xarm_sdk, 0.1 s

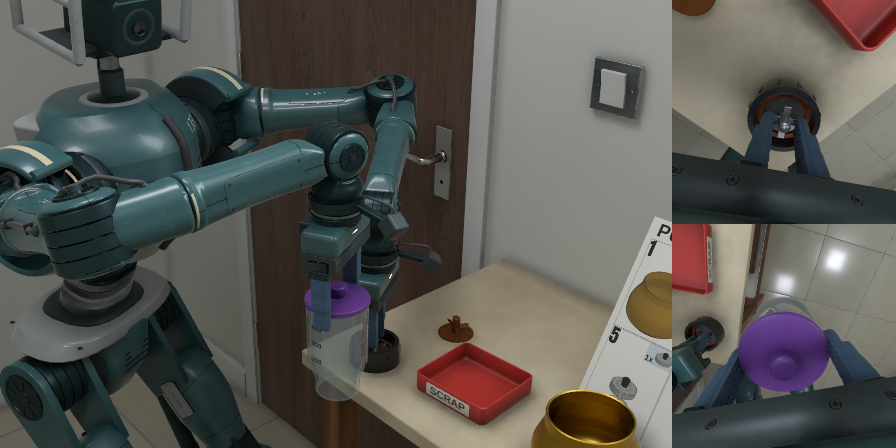R 466 -125 215, 0 0 -100, 5 -100 0, 82. L 430 73 45, 0 -1 -100, 12 -99 1, 22. Base. Camera 903 -986 781, -41 81 -43, 89 45 -1
right.set_servo_cartesian([465.8, -124.9, 215.0, 179.8, 0.3, 3.1])
right.set_gripper_position(633)
left.set_servo_cartesian([429.8, 72.6, 45.2, 179.4, -0.2, 6.9])
left.set_gripper_position(173)
base.move(0.0, 0.0, 0.0)

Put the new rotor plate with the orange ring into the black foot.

right.set_servo_cartesian([465.7, -124.9, 215.5, 179.8, 0.3, 3.1])
right.set_gripper_position(543)
left.set_servo_cartesian([429.8, 72.6, 44.8, 179.3, -0.2, 6.9])
left.set_gripper_position(184)
